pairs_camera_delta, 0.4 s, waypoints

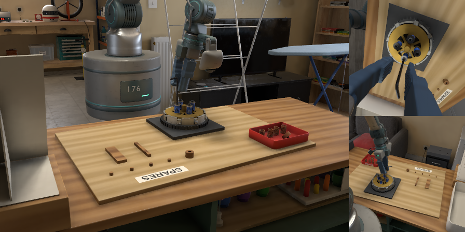R 25 -94 1145, -22 93 29, 50 36 -79, 31. Base. Camera 431, 1 -95 -32

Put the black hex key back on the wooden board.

position x=-8 y=+13 z=+2 rotation rx=-4.6 ry=+17.8 rz=+27.0 grip=-9 | base forward=+0 left=+0 turn_left=+0.0
